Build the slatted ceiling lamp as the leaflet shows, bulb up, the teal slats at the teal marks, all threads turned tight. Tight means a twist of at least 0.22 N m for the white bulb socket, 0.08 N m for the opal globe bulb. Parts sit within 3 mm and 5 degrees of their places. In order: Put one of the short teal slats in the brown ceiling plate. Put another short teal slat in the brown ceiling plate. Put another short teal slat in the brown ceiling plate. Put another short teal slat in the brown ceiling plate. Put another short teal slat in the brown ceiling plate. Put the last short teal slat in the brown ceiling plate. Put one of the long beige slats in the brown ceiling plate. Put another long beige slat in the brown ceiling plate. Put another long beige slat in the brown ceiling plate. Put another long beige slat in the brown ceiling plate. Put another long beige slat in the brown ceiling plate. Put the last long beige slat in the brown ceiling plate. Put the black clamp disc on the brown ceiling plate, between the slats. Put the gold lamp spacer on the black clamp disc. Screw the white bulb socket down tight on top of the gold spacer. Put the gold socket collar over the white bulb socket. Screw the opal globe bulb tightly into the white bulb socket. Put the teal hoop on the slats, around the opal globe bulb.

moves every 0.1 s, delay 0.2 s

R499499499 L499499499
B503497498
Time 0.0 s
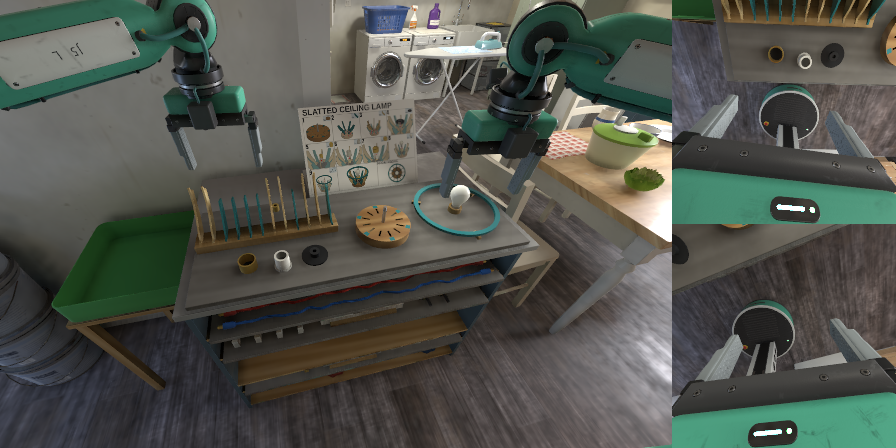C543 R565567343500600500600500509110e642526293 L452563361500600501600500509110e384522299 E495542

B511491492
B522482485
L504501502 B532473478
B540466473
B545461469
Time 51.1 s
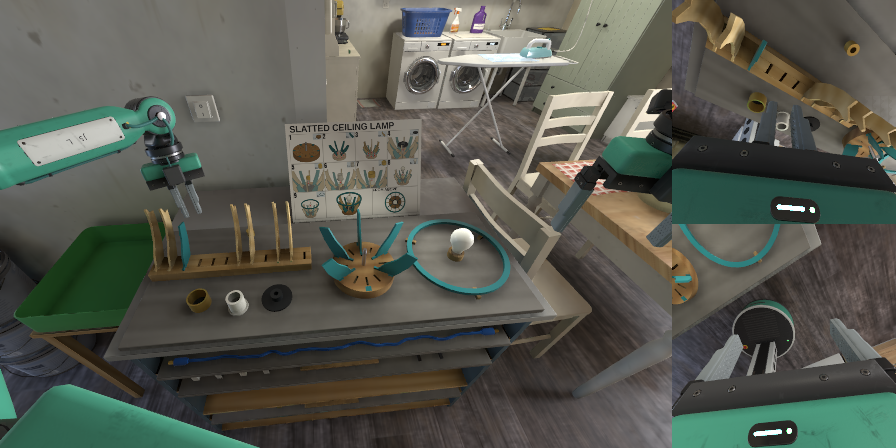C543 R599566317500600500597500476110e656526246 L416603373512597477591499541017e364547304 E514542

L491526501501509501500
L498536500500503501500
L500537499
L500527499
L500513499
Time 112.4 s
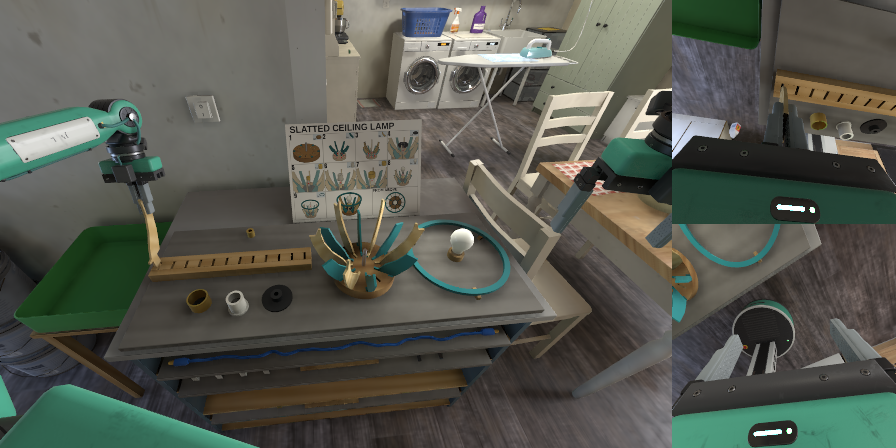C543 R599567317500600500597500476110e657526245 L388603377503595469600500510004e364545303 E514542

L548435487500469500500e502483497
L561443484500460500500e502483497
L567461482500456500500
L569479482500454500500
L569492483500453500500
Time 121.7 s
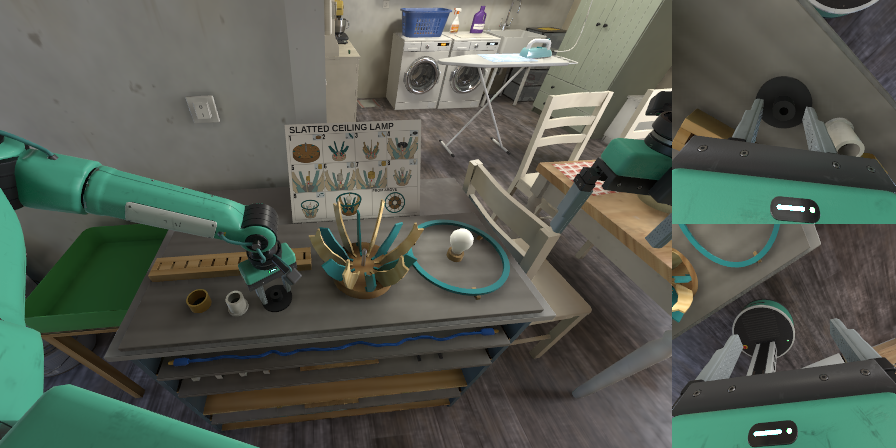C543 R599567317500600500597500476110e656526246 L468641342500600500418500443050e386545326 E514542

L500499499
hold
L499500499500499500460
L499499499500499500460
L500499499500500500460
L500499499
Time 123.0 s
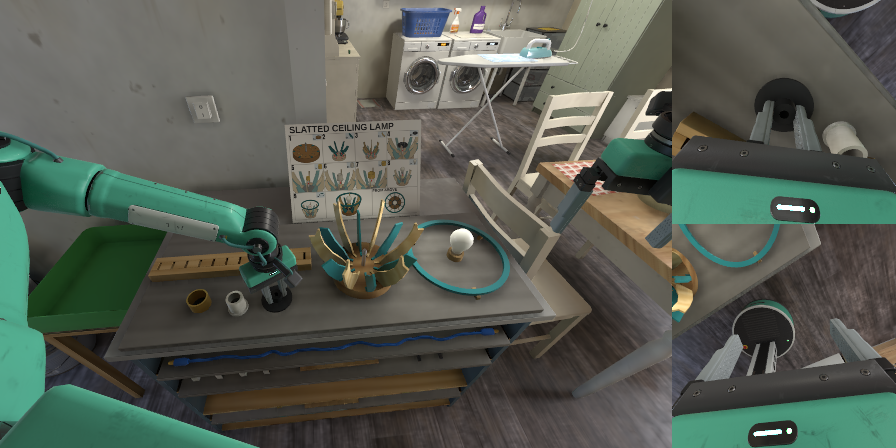C543 R599567317500600500597500476110e656526246 L468642342500600500418500443025e386546326 E514542

L500489499
L500483499
L500468499e495485494
L501454499500499500500e495478492
L506442502500498500500e499474493
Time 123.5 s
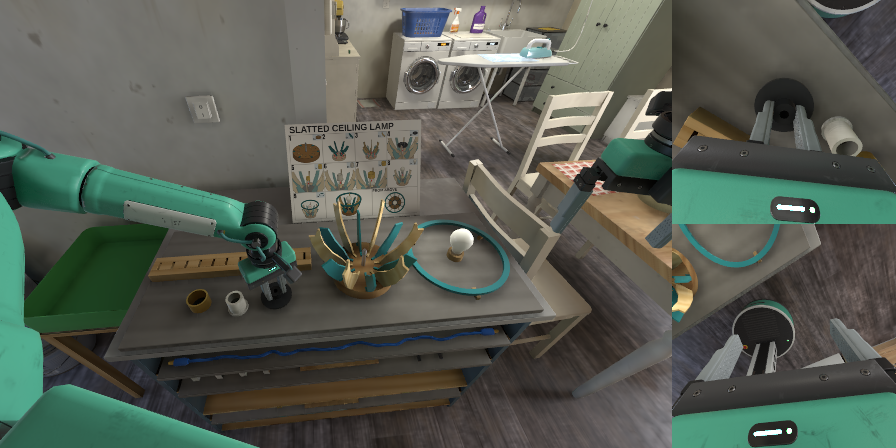C543 R599567317500600500597500476110e656526246 L468638342500600500418500442025e385544325 E514542

L514438505500496500500e507473498
L528436511499492501500e522470508
L542437516499488501500e536466515
L553445519500486500500
L559457520500485500500
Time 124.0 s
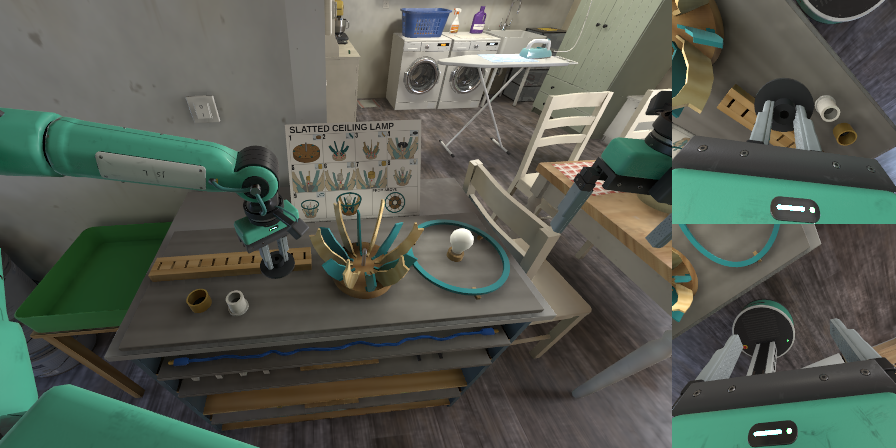C543 R599567317500600500597500476110e657526246 L474608345500600500422500437025e387530323 E514542

L560481521500484500500
L559506521501483500500
L554533520501484499500
L548549519501486499500e556521521
L535552514500490499500e544524516
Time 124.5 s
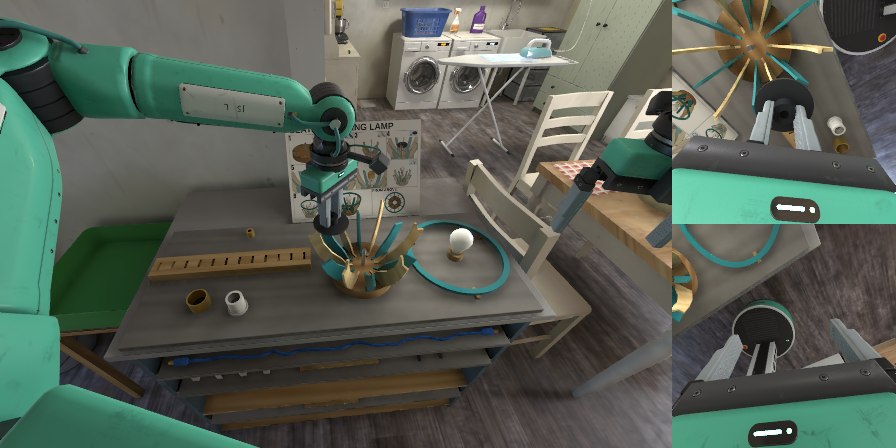C543 R599567317500600500597500476110e656526246 L504592356499600499443499418025e416520334 E514542

L522544508501494499500
L509531503501497499500
L500518500
L497507499
hold
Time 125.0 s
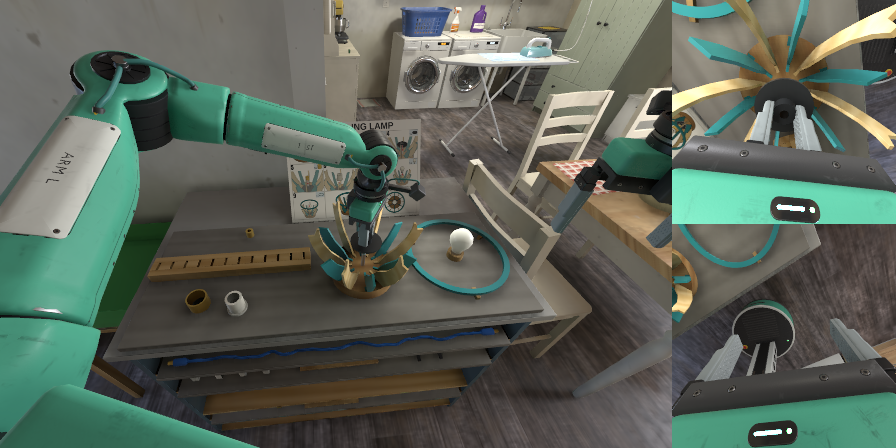C543 R599567317500600500597500476110e656526245 L521615362500600499457500410025e435529341 E514542

hold
hold
hold
L498500499
L497500499
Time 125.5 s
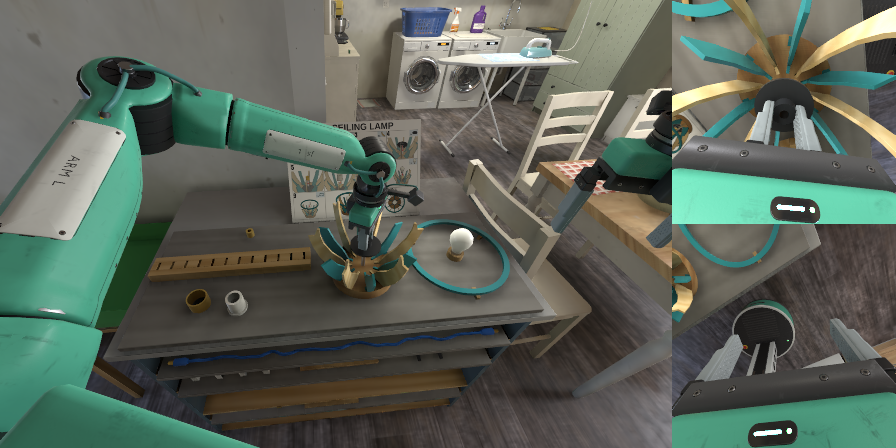C543 R599567317500600500597500476110e656526245 L521617362500600500457500410025e435531342 E514542

hold
hold
hold
L499501499
L499503499
L498506499
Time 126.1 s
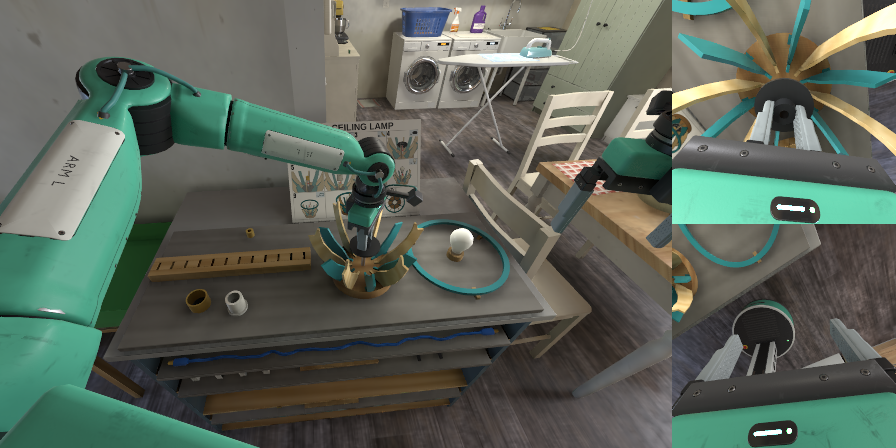C543 R599567317500600500597500476110e656526245 L520617362500600500457500410025e435531342 E514542

L498507499
L498507499
L499505499
hold
hold
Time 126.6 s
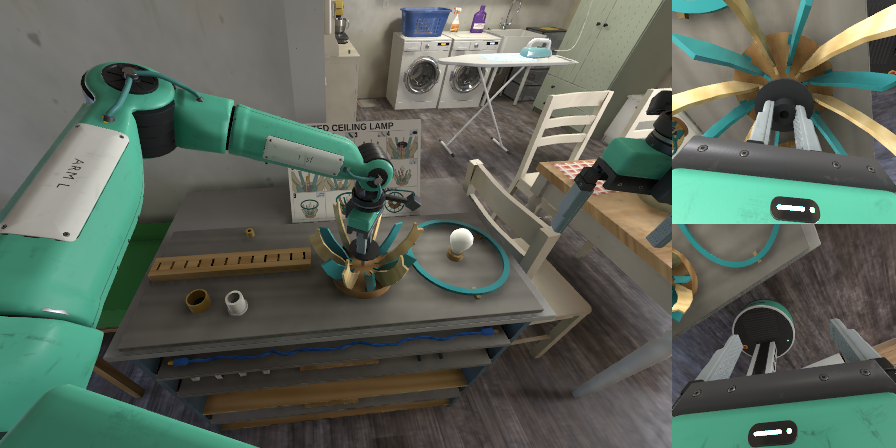C543 R599567317500600500597500476110e656526245 L520620362500600500457500410025e435532342 E514542

hold
L499500500498500502500
L499502501495500503500
L500503501
L499504501
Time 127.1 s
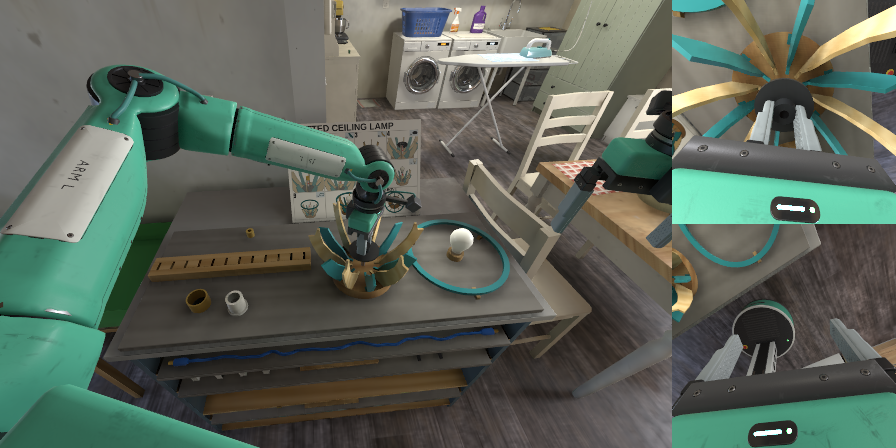C543 R599567317500600500597500476110e656526245 L520621362498600497457497410025e436533342 E514542

L499506501
L499508501
L499510500503500498500
L498509499505500497500
L498505499504500498500
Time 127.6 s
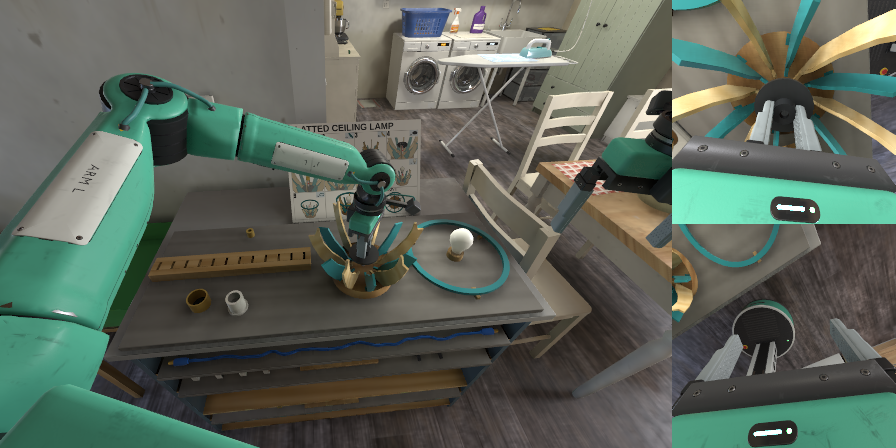C543 R599567317500600500597500476110e656526246 L520624363498600495457494410025e438536343 E514542

hold
hold
L499503499
L499508499
L499512499
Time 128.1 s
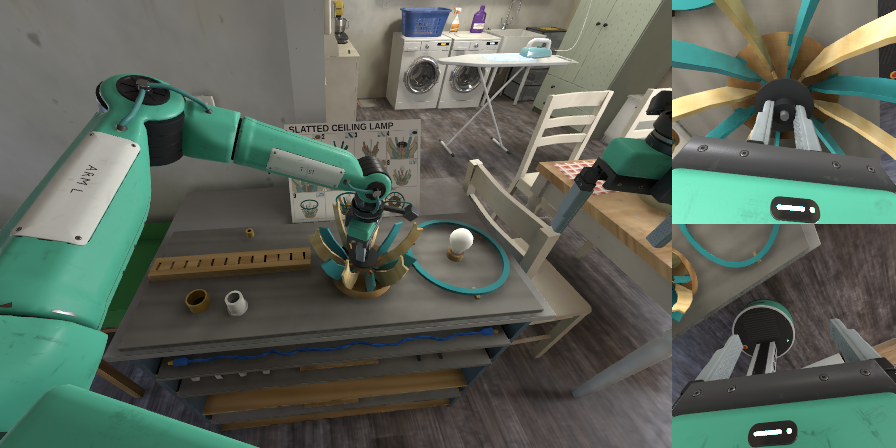C543 R599567317500600500597500476110e656526245 L520627362500600499457499410025e436536343 E514542

L499513499
L498510499
L498505500
hold
L498500499
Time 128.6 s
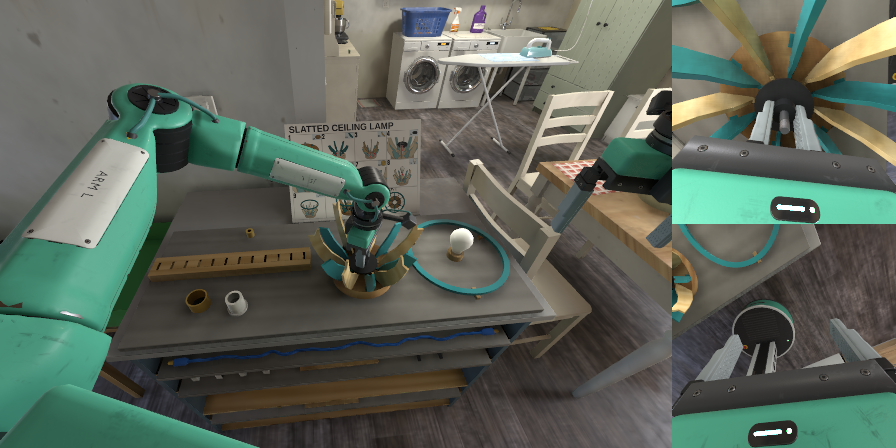C543 R599567317500600500597500476110e656526245 L520632362500600499457499410025e437539344 E514542

hold
hold
L498500499500500500519
hold
hold
hold
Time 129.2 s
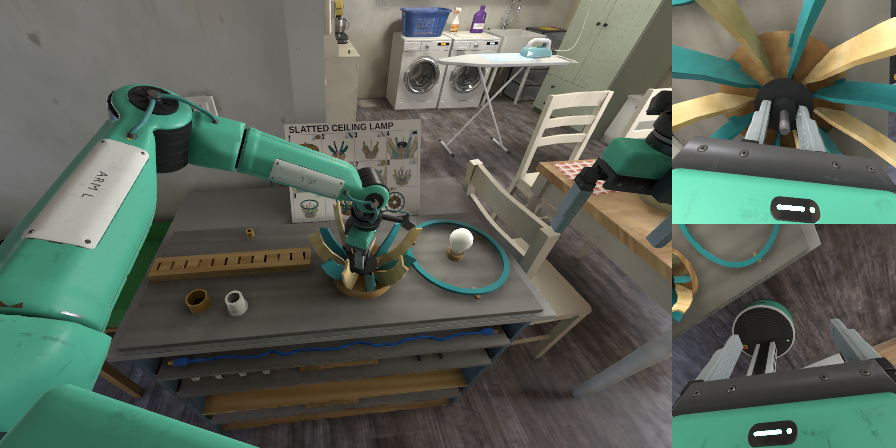C543 R599567317500600500597500476110e656526245 L520633362500600500457500410043e437539344 E514542

L500498499
hold
L499495500
L499490500
L496477500500504500500
L491460502500510500500
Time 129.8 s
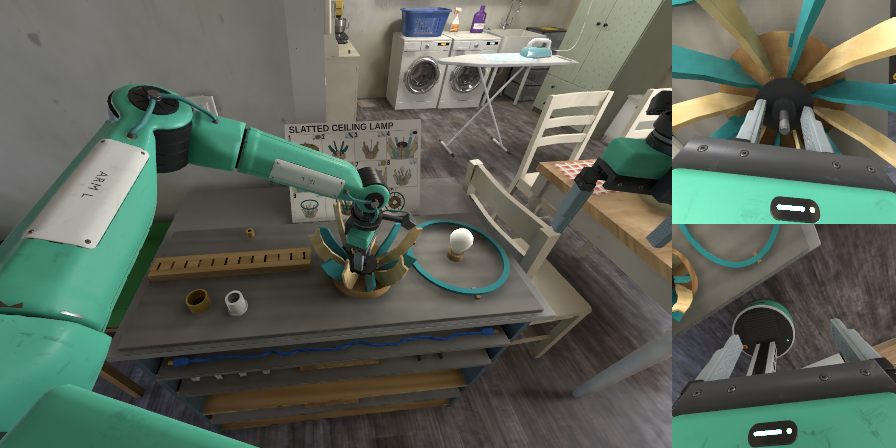C543 R599567317500600500597500476110e656526245 L520632362500600500457500410044e437539344 E514542

L483447506500520500500
L474443510500532499500
L467452514500542499500e467485490
L462469516500549500500
L461485516500552500500
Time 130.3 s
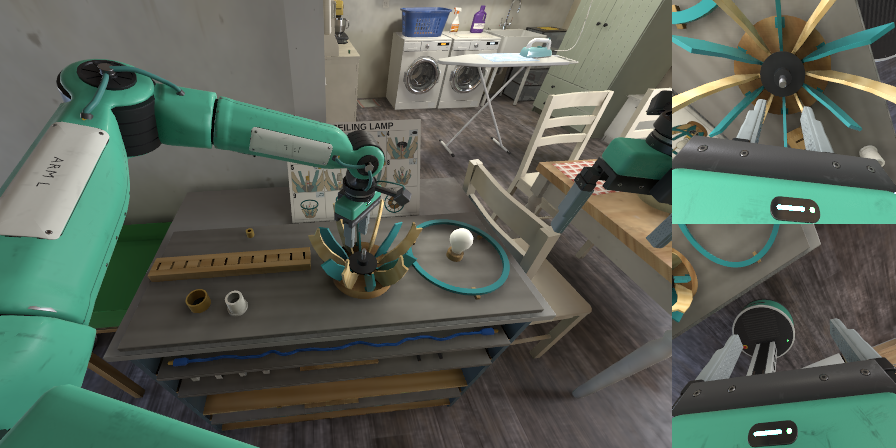C543 R599567317500600500597500476110e656526245 L514611365500600500433500426044e427530341 E514542

L461495516500552500500
L461499516500552500500
L461500516500552500500e473510493
L460500516500552500500e475508492
L460499516501552499500e475509491
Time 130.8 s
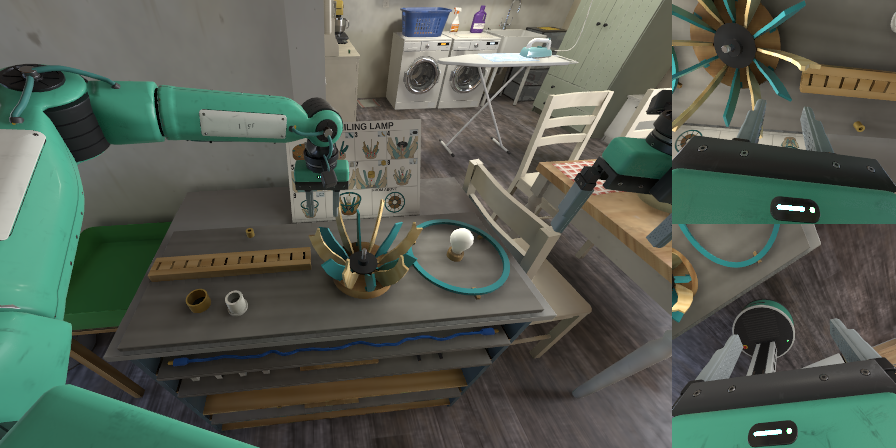C543 R599566317500600500597500476110e656526245 L494603374500600499400500508044e410532336 E514542

L461499516501552499500e476511491
L461499516500552500500e480510492
L461500517500553500500e482509492
L462500516500553500500e483509492
L462506516501552500500e483512492
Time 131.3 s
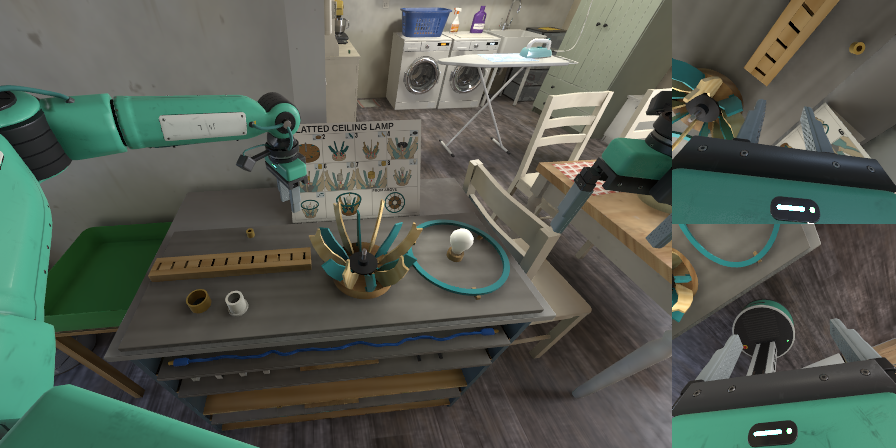C543 R599567317500600500597500476110e656526245 L473603382500600500449500586044e397537331 E514542

L461518516501552500500e486515494
L461534516500552500500e488519495
L462549516500551500500e491524497
L465555514500547500500e494524498
L471550511501540500500
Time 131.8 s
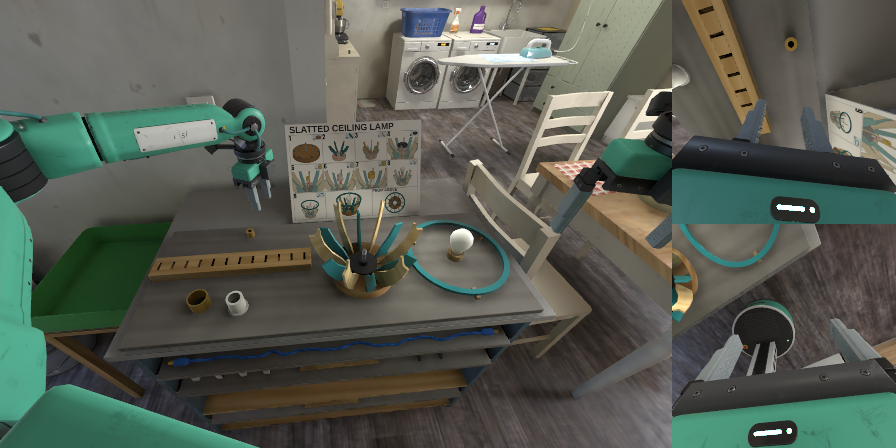C543 R599567317500600500597500476110e656526246 L453611392500600500540500592044e387544327 E514542

L480536508501528500500
L489522503501516500500
L496510500500507500500
hold
hold
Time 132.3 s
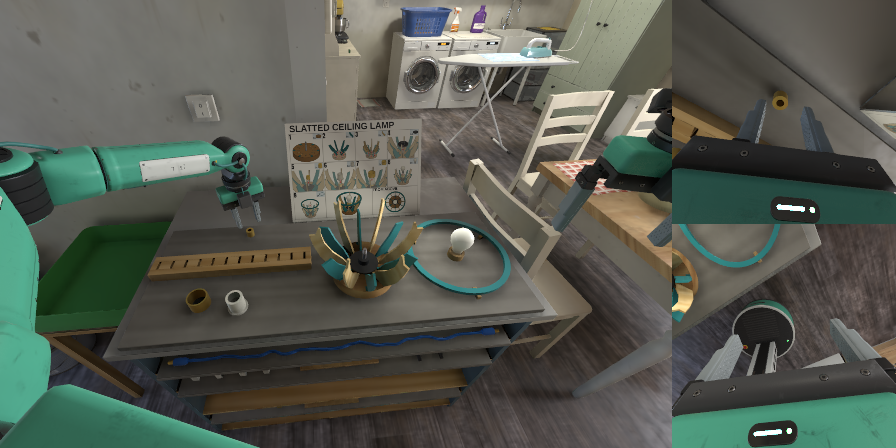C543 R599566317500600500597500476110e656525245 L440633397500600500586500551044e385553325 E514542

L500499499
hold
L500499499
hold
L502498499
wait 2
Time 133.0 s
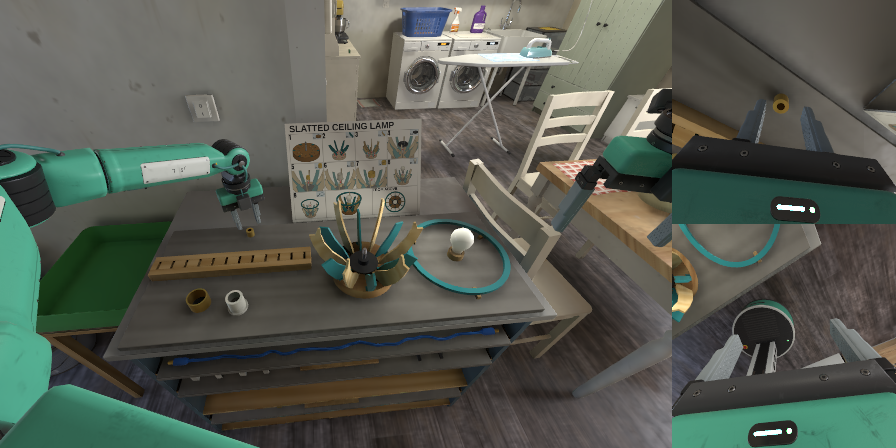C543 R599566317500600500597500476110e656525245 L439634397500600500587500550044e385553326 E514542

L500499498
hold
hold
L499502498
L499506497
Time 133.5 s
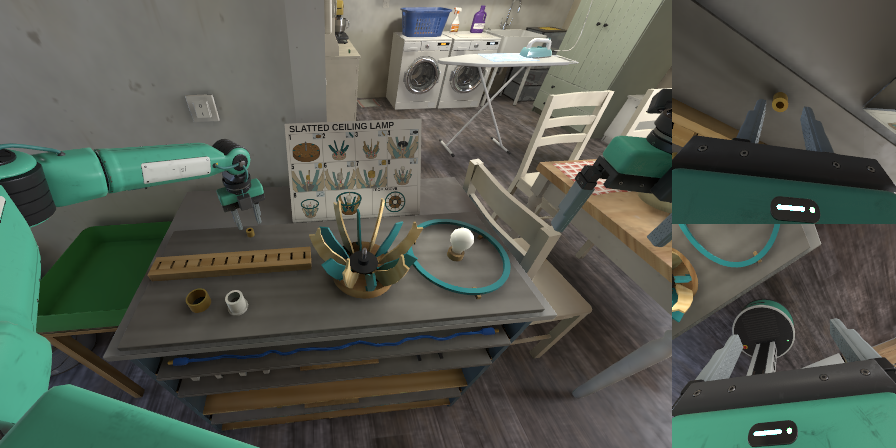C543 R599566317500600500597500476110e656525245 L440634397500600500587500550044e385553326 E514542

L498512495
L498516495
L498516497
L499511498
L500505499
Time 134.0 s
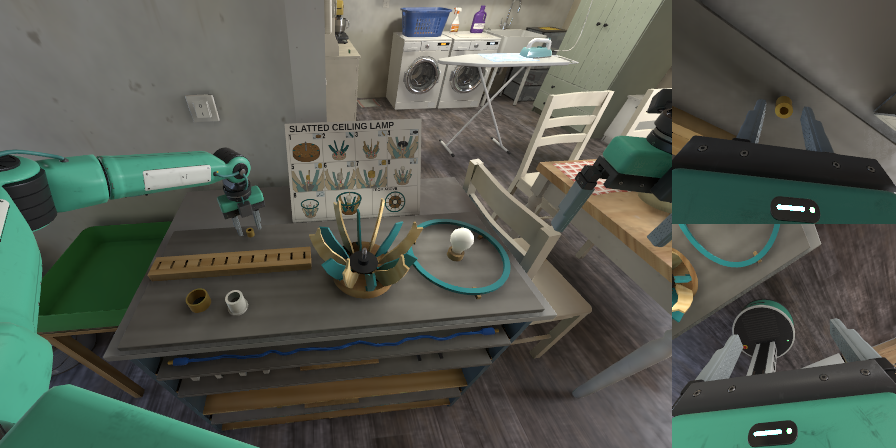C543 R599566317500600500597500476110e656525245 L439640396500600500587500550044e385555326 E514542

hold
hold
hold
L500499499501500499460
L500499499501500499460
L500499498500500500460
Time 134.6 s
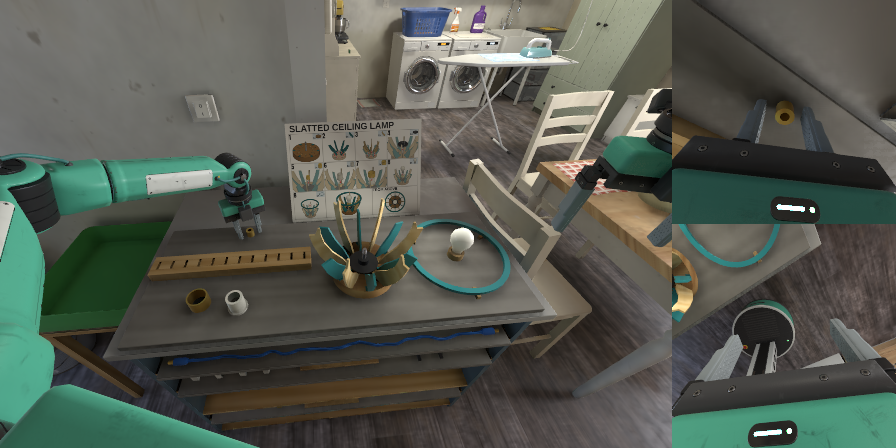C543 R599566317500600500597500476110e656525245 L439642396500600500587500550044e385557326 E514542

L500499498500500500478
L500499499500500500500
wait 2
L501499499
L501498499
hold
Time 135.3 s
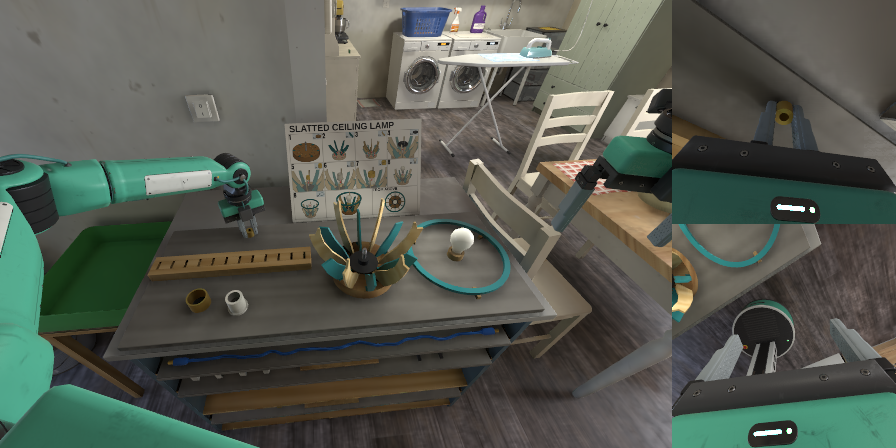C543 R599566317500600500597500476110e656525245 L439642396500600500587499550020e385557326 E514542

L500496499
L500494499
L503490498
L508486496
L521472490
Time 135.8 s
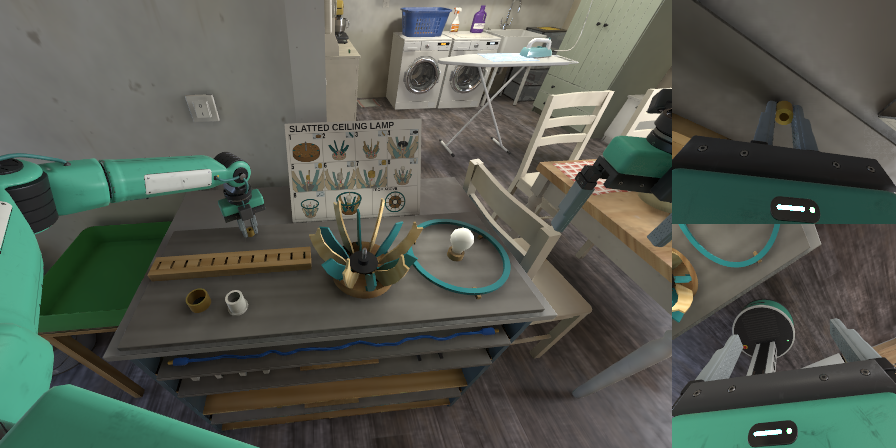C543 R599566317500600500597500476110e656525245 L439641396500600500587499550020e385556325 E514542

L537454483e509480506
L551441478e515473509
L560438474e521473512
L563448472e529478516
L564466472e534484518
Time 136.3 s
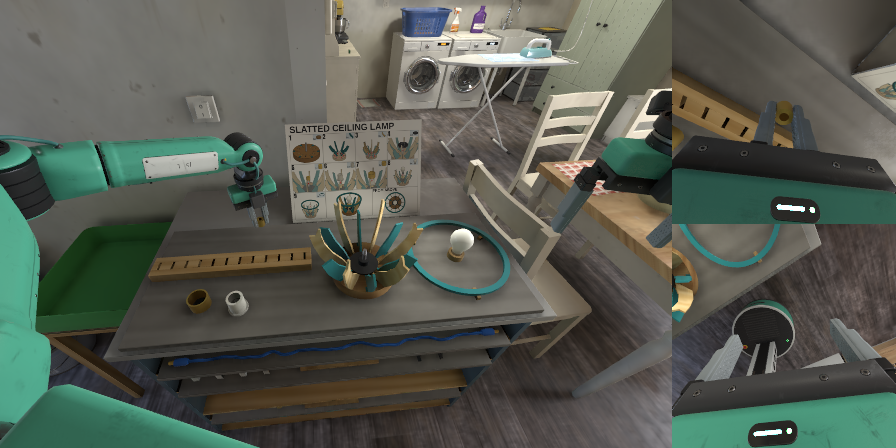C543 R599567317500600500597500476110e657526245 L454624390501600501587499550020e387549327 E514542

L563484473499500500500e538490519
L563494472e543494520
L563498472e546496519
L564499472e548497517
L560506473e549501515
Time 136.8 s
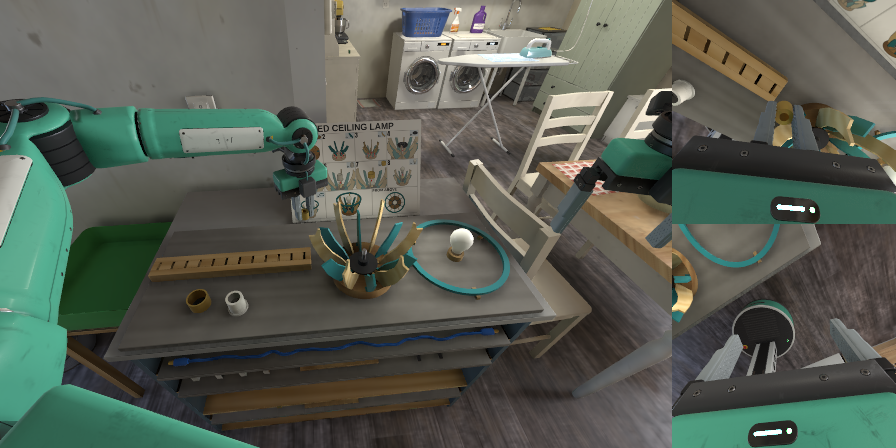C543 R599567317500600500597500476110e656526245 L487608376500600500587500550020e404541336 E514542

L554517475
L542522481
L527519488
L512512494
L503505497
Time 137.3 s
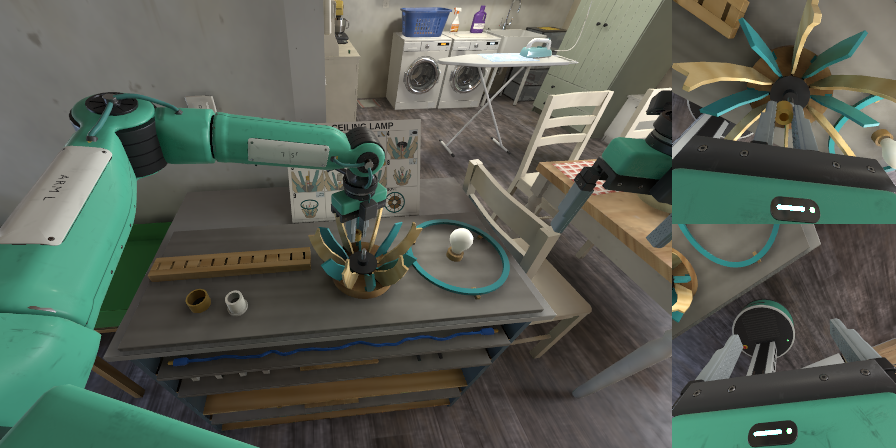C543 R599567317500600500597500476110e656526245 L517614363500600500587500550020e428542343 E514542

L499500498
hold
hold
L499499500
hold
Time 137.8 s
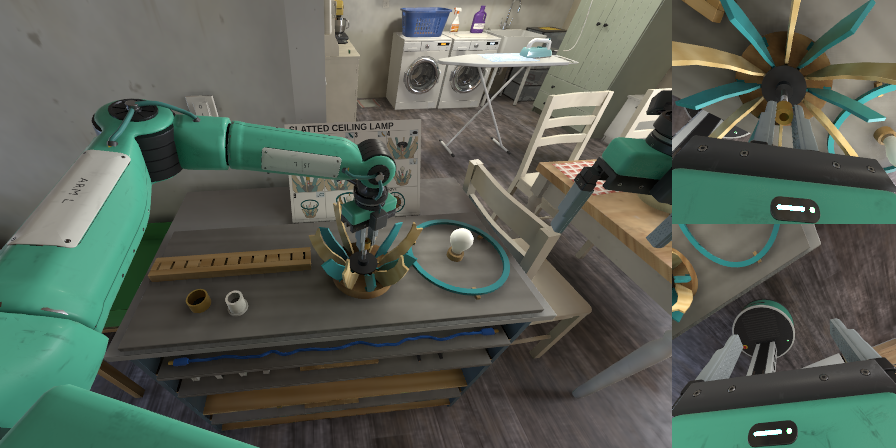C543 R599567317500600500597500476110e656526245 L521617362500600500587500550020e431544344 E514542

L498499500
L497499500
hold
hold
hold
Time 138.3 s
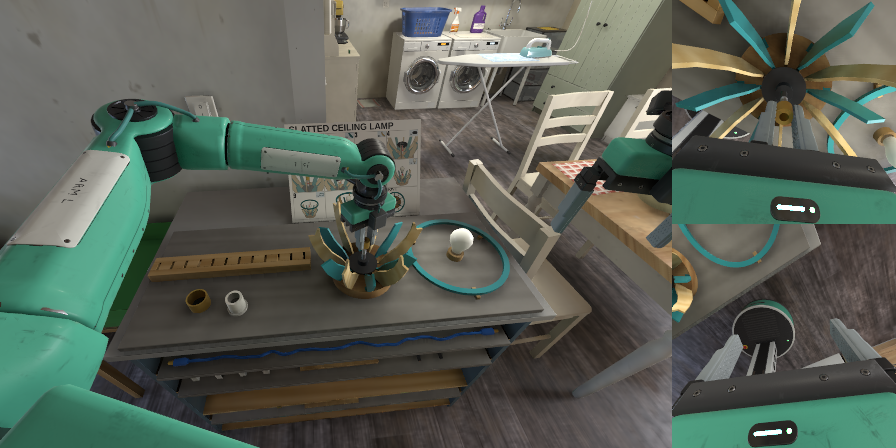C543 R599567317500600500597500476110e656526245 L520617362500600500587500550020e431544344 E514542

L499501499
L499503500
L499504500
L499505499
L499506499
L499506499
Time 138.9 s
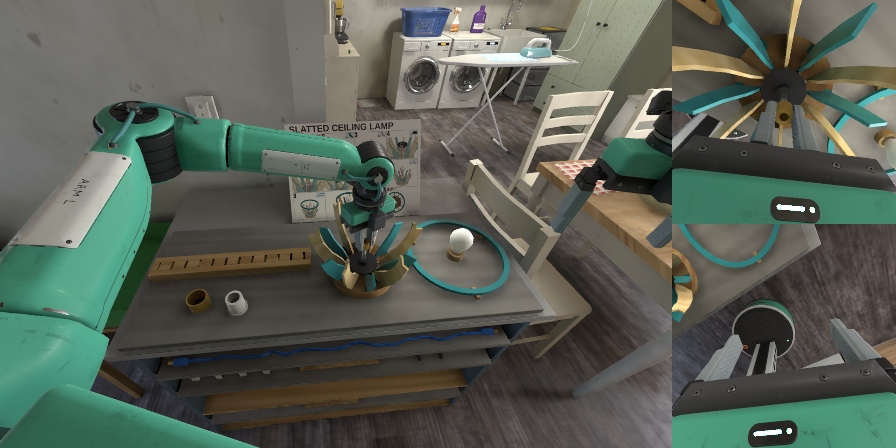C543 R599567317500600500597500476110e656526245 L520619362500600500587500550020e431544344 E514542

L499504499
L499503499
hold
L499500499
hold
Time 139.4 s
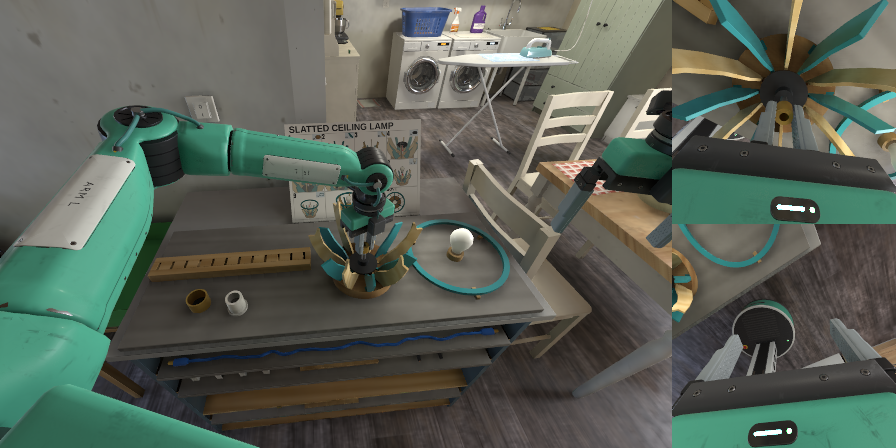C543 R599567317500600500597500476110e656526245 L520622362500600500587500550020e431546344 E514542

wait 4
L499499498
hold
hold
hold
L498500499501500498500
L497501499503500496500
L497502499502500496500
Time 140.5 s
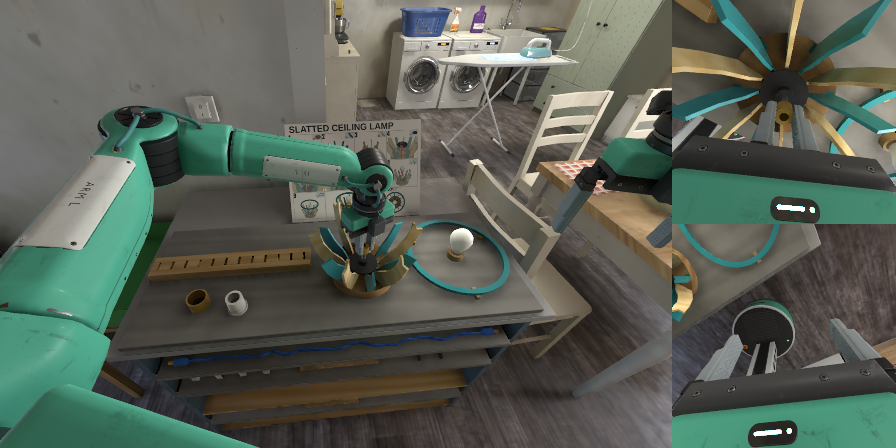C543 R599567317500600500597500476110e656526245 L520622362500600500587499550020e431546344 E514542

L497503498
L498507498
L498510498
L498511499498500503500
L499511499497500505500
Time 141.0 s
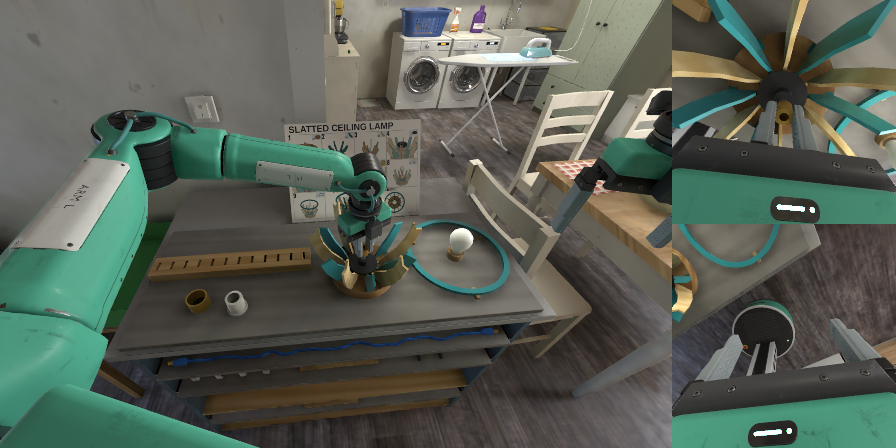C543 R599567317500600500597500476110e656526245 L520624362505600503587494550020e428547344 E514542

L499509499
L499505499
hold
L499500499
hold
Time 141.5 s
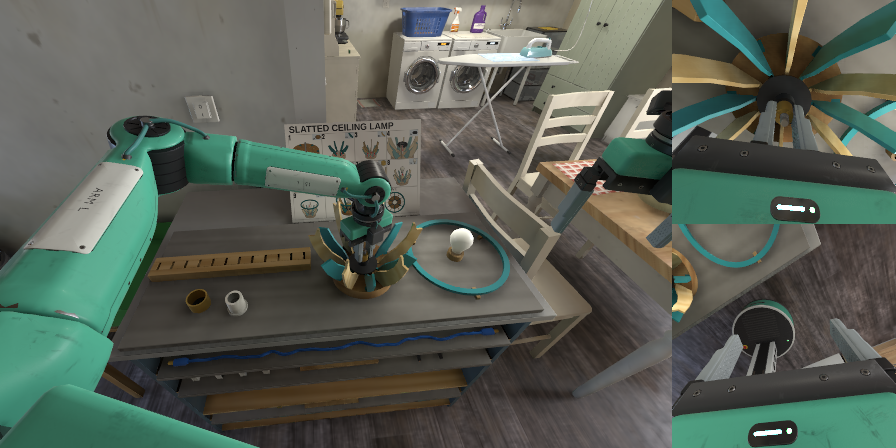C543 R599567317500600500597500476110e656526245 L520629362500600500587500550020e432550344 E514542

hold
L499500499500500500540
hold
hold
hold
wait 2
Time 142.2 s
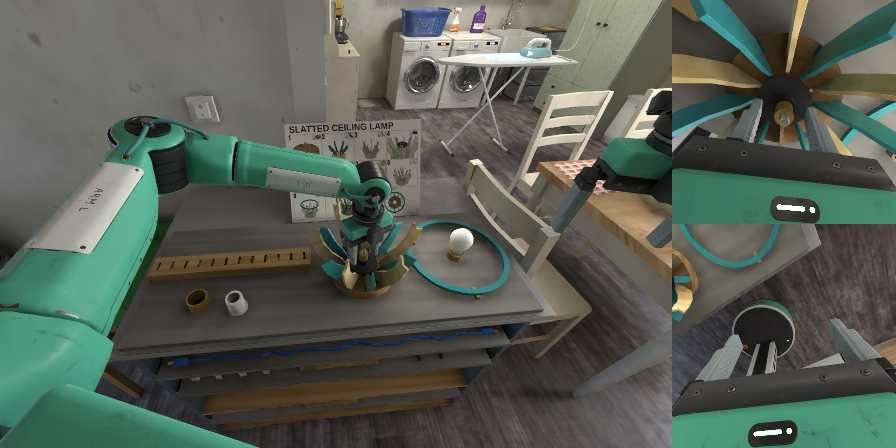C543 R599567317500600500597500476110e656526245 L520629362500600500587500550060e432550344 E514542

hold
L499498500
L499494499
L498488499
L493474497500496500500e494485498
L483455494500490501500e484474495
L468441489500481501500e466465489
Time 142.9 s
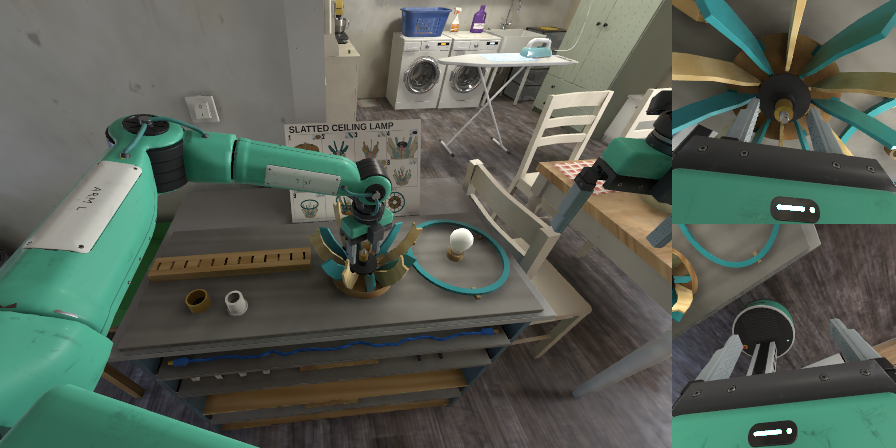C543 R599567317500600500597500476110e656526245 L520627362500600500587500550060e432549344 E514542

L452437483500471500500
L440447480500463500500
L433466478499459500500
L432490477499458501500
L432511476499457501500e440506468
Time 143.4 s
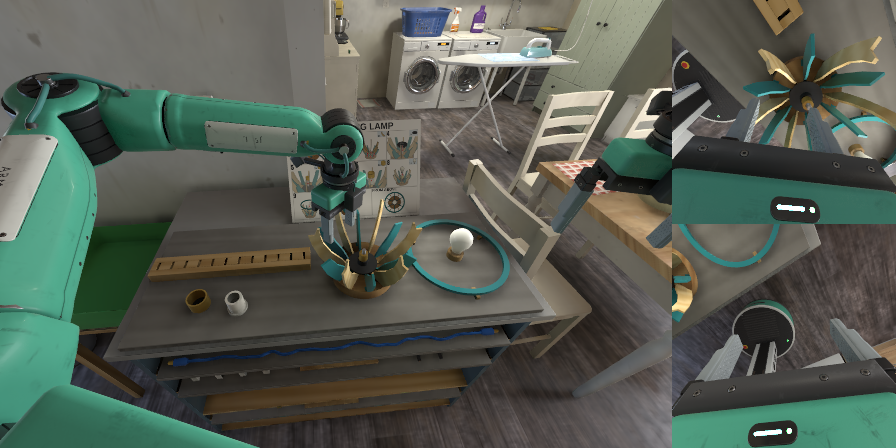C543 R599567317500600500597500476110e656526245 L502599356500600501560499580060e411533337 E514542

L432532476499457501500e441516465
L432551476499457501500e443529463
L435559477500460501500e448534461
L441556479500463501500e454531460
L454543483500471500500e468524466
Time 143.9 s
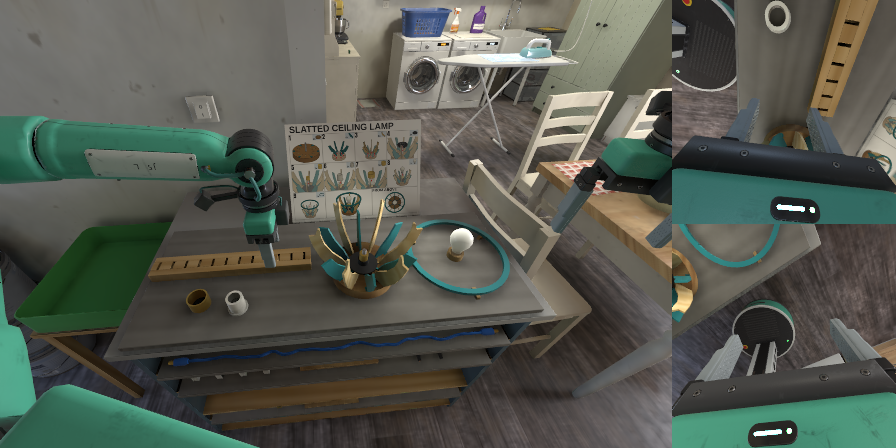C543 R599567317500600500597500476110e656526246 L467609344500600500486500599060e379539319 E514542

L471527488500481500500
L486513493500490501500
L495504497
hold
hold
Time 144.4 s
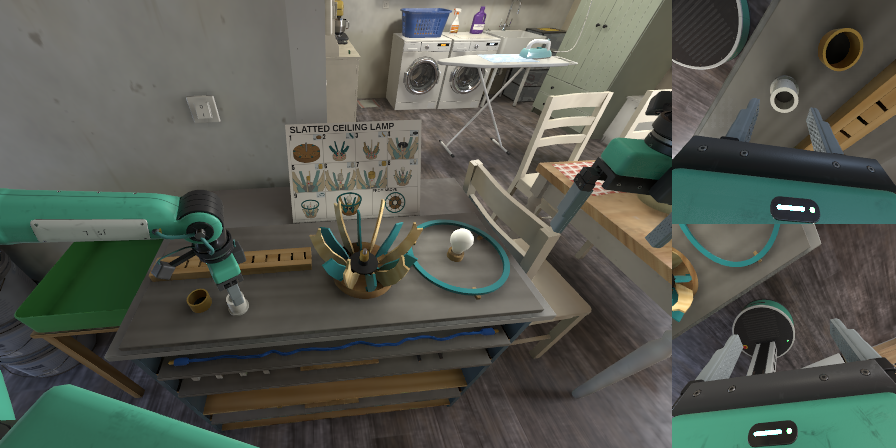C543 R599567317500600500597500476110e657526246 L446629336500600500443500582060e363550303 E514542

hold
hold
hold
L501499500
hold
hold
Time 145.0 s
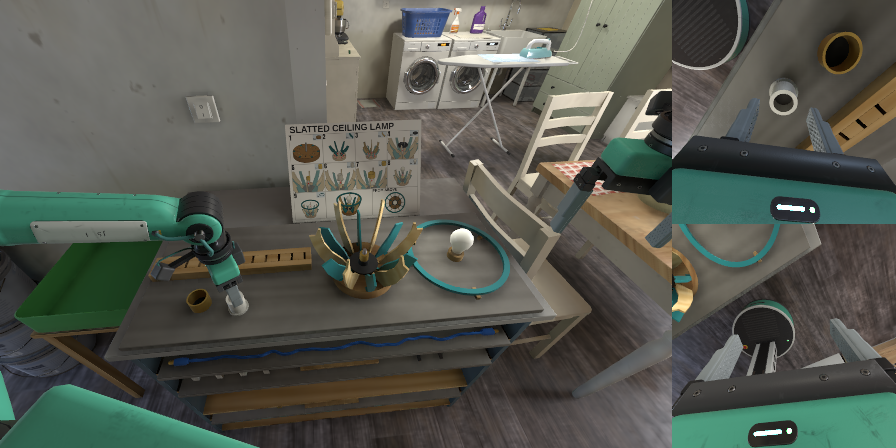C543 R599567317500600500597500476110e656526246 L446629336499600500443500582060e363550303 E514542

hold
L500504498
L500510498500500499500
L499519498
L499525498
L500523499
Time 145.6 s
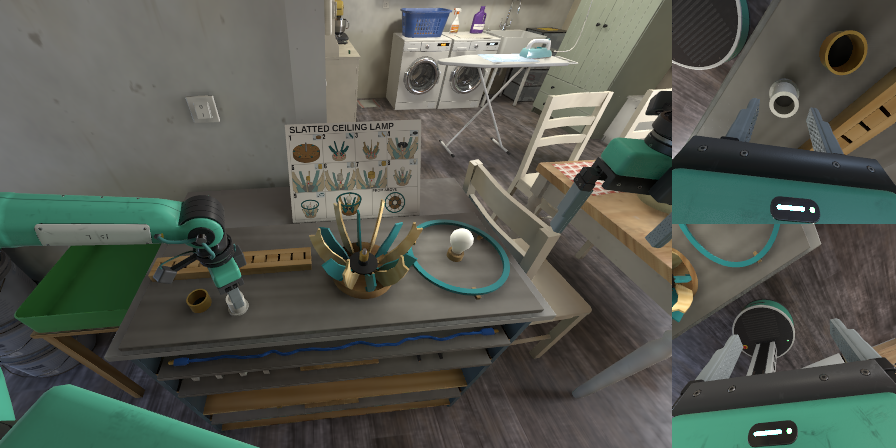C543 R599567317500600500597500476110e656526246 L446632336500600500443500582060e363550303 E514542

L500516499
L500507499
L500501499
hold
hold
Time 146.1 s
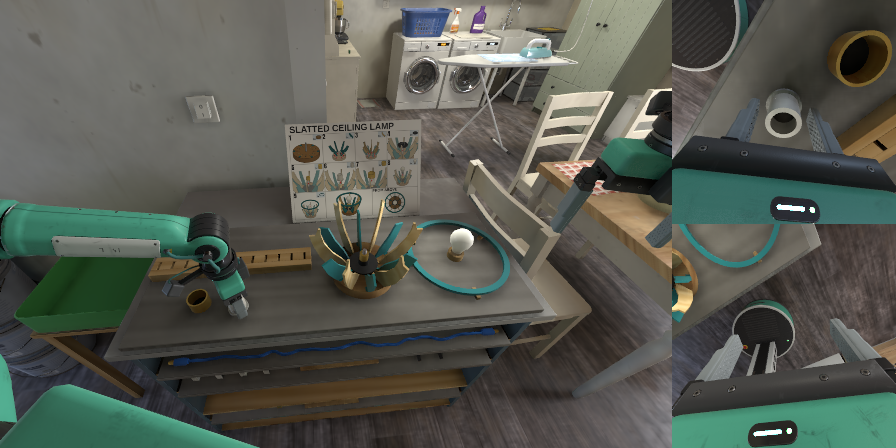C543 R599567317500600500597500476110e656526246 L446641336500600500443500582060e364553305 E514542

L500499499500500500471
hold
hold
hold
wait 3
L500500499500499500500
